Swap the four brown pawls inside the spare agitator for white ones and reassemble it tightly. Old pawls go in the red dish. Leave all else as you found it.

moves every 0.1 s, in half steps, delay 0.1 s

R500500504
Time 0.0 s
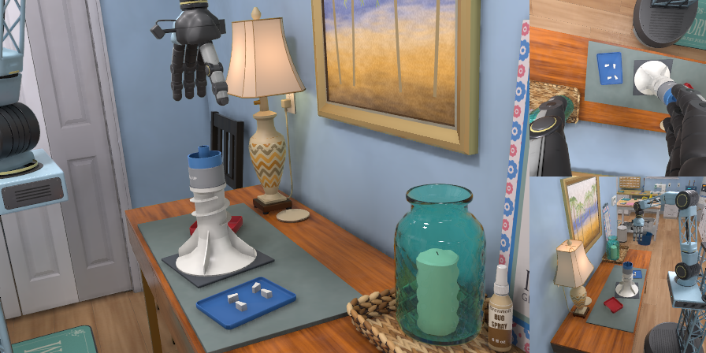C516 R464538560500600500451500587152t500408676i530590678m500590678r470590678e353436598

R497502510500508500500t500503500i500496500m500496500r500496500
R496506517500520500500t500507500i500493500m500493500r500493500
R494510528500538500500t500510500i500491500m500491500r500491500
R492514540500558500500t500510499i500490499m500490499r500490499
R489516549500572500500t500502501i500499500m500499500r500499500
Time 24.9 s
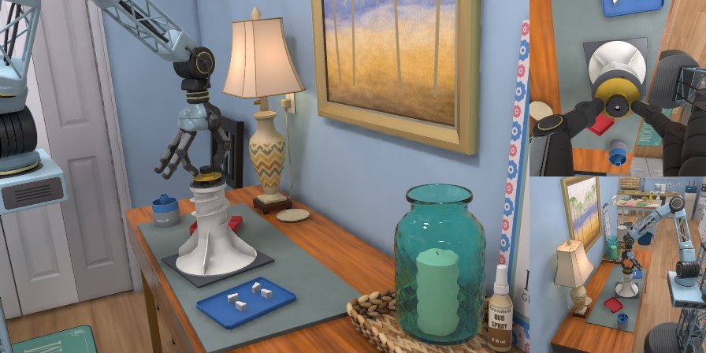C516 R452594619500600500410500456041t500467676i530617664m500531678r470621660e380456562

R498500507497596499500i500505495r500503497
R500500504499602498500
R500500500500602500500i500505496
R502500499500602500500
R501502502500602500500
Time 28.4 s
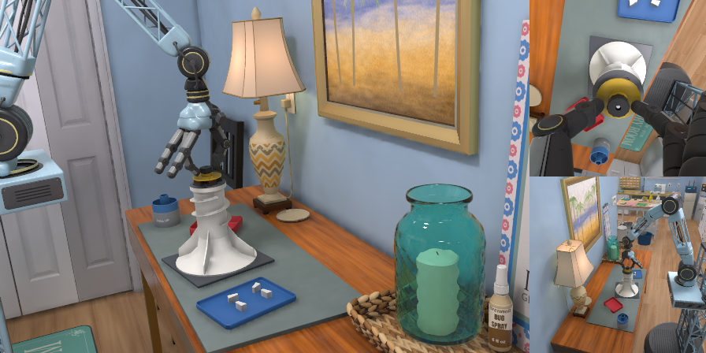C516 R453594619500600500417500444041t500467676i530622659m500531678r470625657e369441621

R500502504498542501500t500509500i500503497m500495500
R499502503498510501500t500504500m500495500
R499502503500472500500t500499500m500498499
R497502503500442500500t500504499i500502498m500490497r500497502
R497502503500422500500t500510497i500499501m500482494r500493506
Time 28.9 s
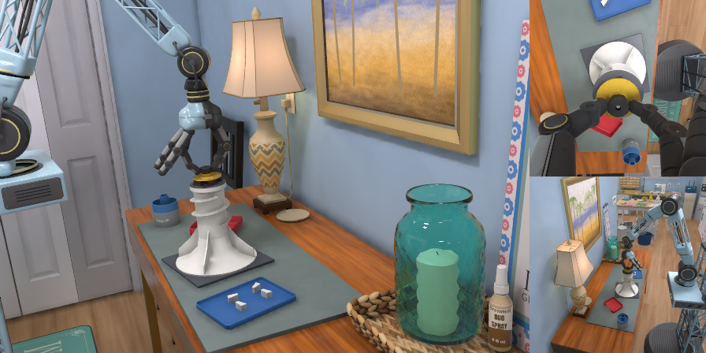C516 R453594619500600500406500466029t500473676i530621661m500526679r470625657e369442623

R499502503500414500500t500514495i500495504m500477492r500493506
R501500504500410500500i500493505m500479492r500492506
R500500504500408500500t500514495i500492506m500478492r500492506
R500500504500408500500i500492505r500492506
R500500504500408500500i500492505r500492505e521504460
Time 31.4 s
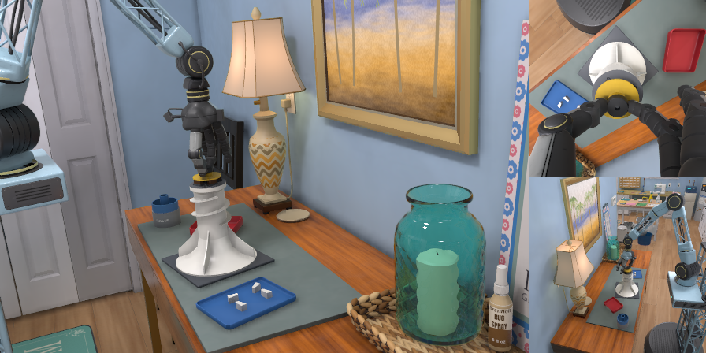C516 R453593619500600500519500598026t500474675i530598675m500523678r470595676e372443594

R497502503498402501500
R497502503500402500500
R499502503500402500500e523526427
R499502503500402500500
R499502503500400500500
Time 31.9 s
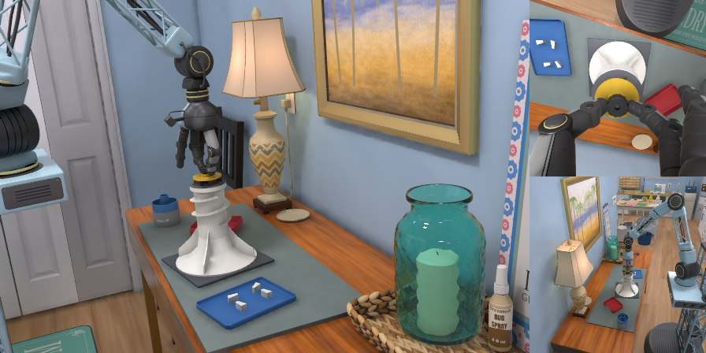C516 R453593619500600500436500577026t500474675i530598675m500523678r470595676e374445585

R499502503500398500500
R499502503500398500500
R499502503500398500500
R500502504500400500500e522548408
R500502504500410500500
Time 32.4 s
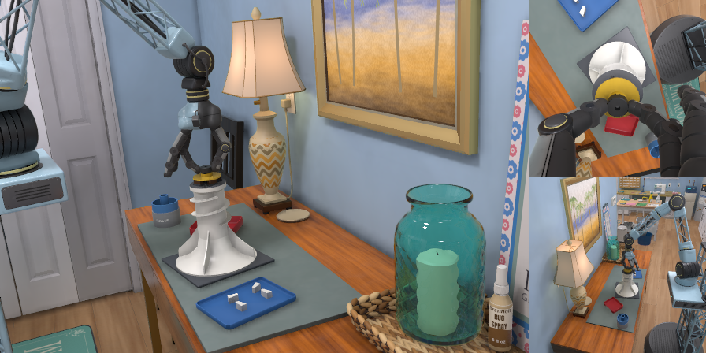C516 R453593619500600500400500494026t500474675i530598675m500523678r470595676e377451571

R500502504500426500500
R500502504500456500500
hold
hold
hold
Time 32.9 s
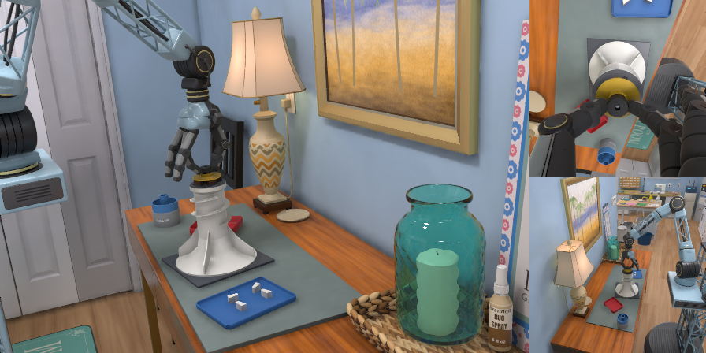C516 R453593619500600500417500444026t500474675i530598675m500523678r470595676e380456561

Rt500507498m500489497
Rt500499500m500499500e507526457
Rm500501500
Rt500499500
Rt500499500
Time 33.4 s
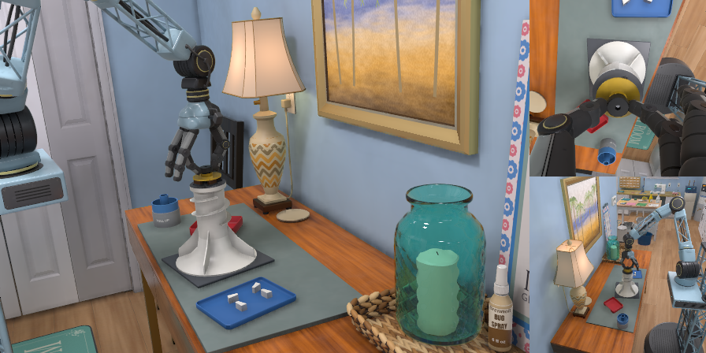C516 R453593619500600500417500444029t500473675i530598675m500525678r470595676e380457560

Rt500499500m500500499
Rt500495500i500502499m500504500r500502499
Rt500494500i500514492m500507500r500515492
Ri500520487m500506500r500517491
Rt500498500i500518487m500503500r500516490
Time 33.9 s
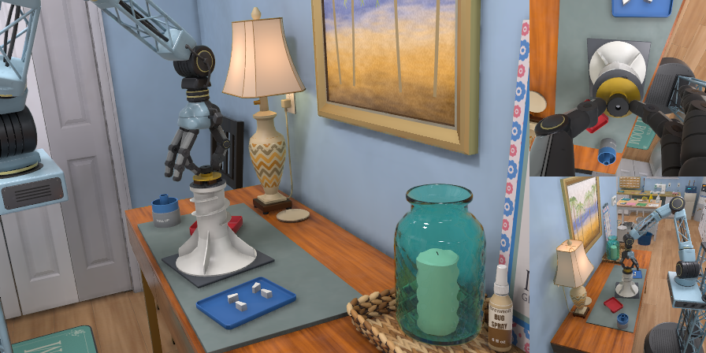C516 R453593619500600500417500444037t500469676i530602673m500529678r470599674e380457560

Ri500512491r500515489e506524459
Ri500508493m500499500r500513490e507530452
R499502503500514500500i500505496
R499502503500540500500i500503497r500505496
R500502504498568501500e490482523
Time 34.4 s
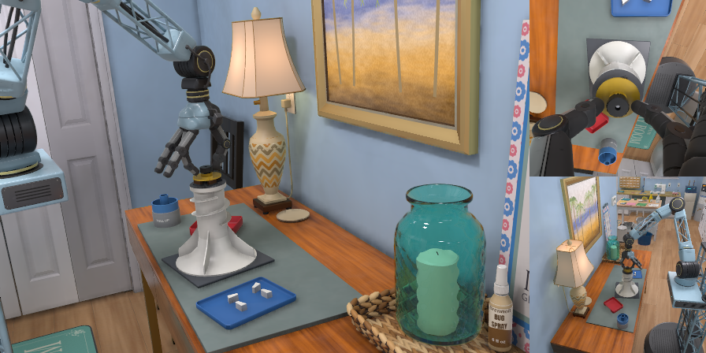C516 R453593619500600500415500447041t500467676i530623659m500531678r470622659e381458558

R498502505497588499500
R498500505497598499500
R499500503500602500500
R503502501500602500500
R503502501500602500500
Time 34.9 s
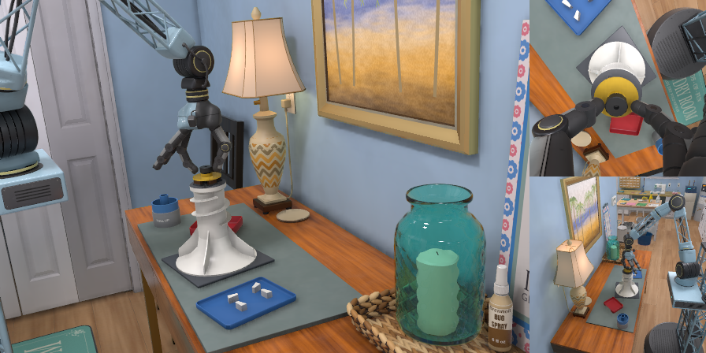C516 R452593619500600500401500513041t500467676i530624657m500531678r470624657e376450574

R501502502500600500500
R497500503500598500500
R497502503497598499500
R499502503497598499500e506500510
R500502504500598500500
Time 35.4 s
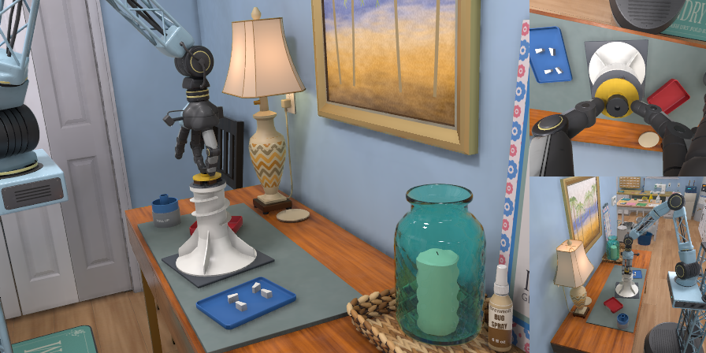C516 R453593619500600501451499587041t500467676i530624657m500531678r470624657e373445587

R501500502500598500500
R499502503500596500500
R498502505500596500500
R497502503500596500500
R499502503498594501500
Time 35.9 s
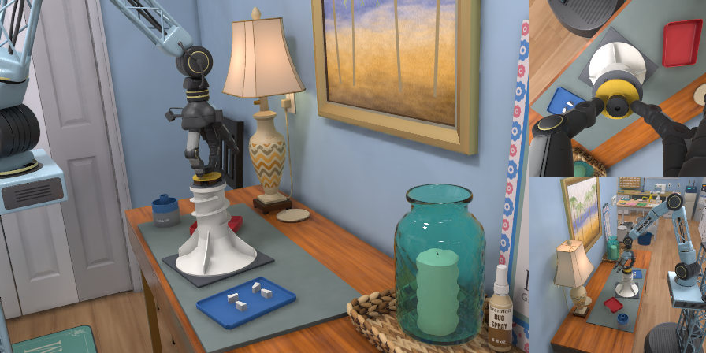C516 R453593619500600500538500593041t500467676i530624657m500531678r470624657e372443596

R499502503498594501500
R501502504500594500500
R499502503499594498500
R499502503499594498500e513506499
R498502505498592501500
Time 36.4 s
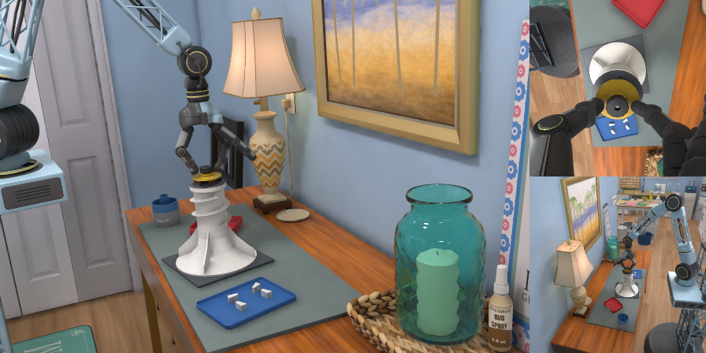C516 R453593619500600501595500530041t500467676i530624657m500531678r470624657e371442603

R499502503500592500500
R500502504500590500500
R499502503500590500500
R499502503498590501500
R499502503498592501500
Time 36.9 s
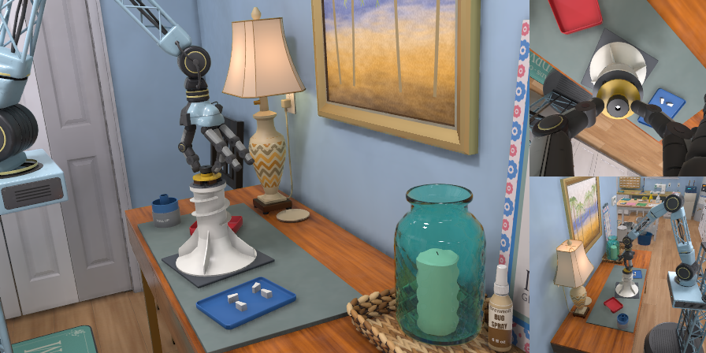C516 R453593619500600501586500449041t500467676i530624657m500531678r470624657e370441609

R500500504499590498500
R500500504499590498500e516506498
R499502503500590500500
R499502503500592500500
R499502503498592501500
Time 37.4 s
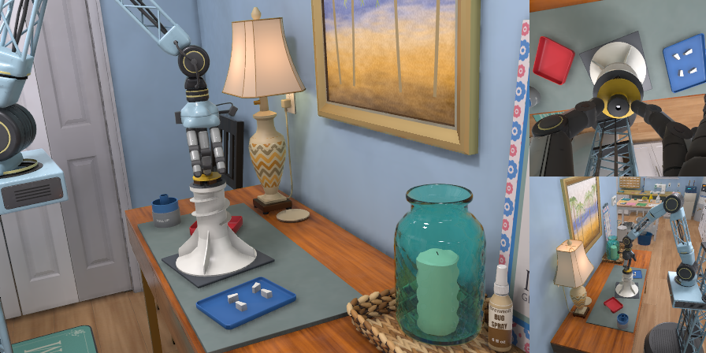C516 R453593619500600500520500402041t500467676i530624657m500531678r470624657e370441613

R498502505498590501500
R500502504498590501500
R500502504500590500500
R499502503499590498500
R499502503497586499500t500503500m500496500
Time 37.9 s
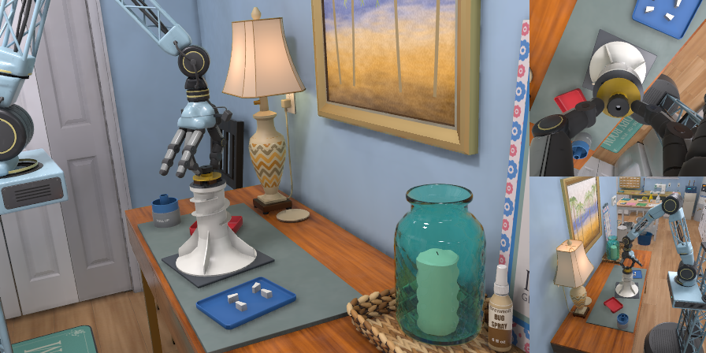C516 R453593619500600500434500425041t500467676i530624657m500531678r470624657e369441619

R499500503498580501500t500506500m500493500e520508501
R499500503500558500500t500509500m500495500
R498502501500528500500t500504500m500495500
R499502503500490500500t500501500m500500499
R500502504500456500500t500504498i500498502m500491497r500498502
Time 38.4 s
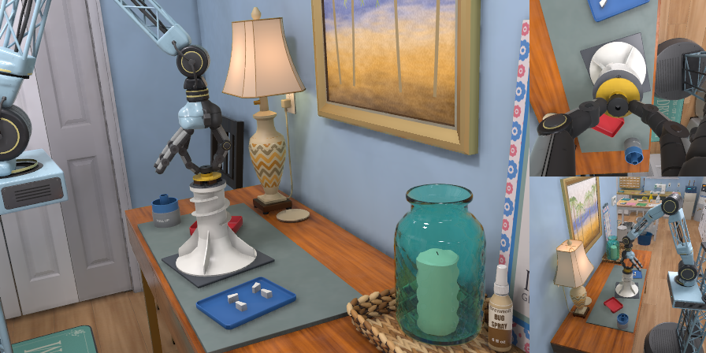C516 R453593619500600500403500474031t500472676i530624657m500526678r470624657e369441622

R497502503500430500500t500510497i500494505m500483494r500493506
R499502503500416500500t500513496i500493506m500477492
R501500502500410500500i500492506r500492506
R501500502500410500500t500513496i500492506r500492506
R499500503500410500500i500492506r500492506
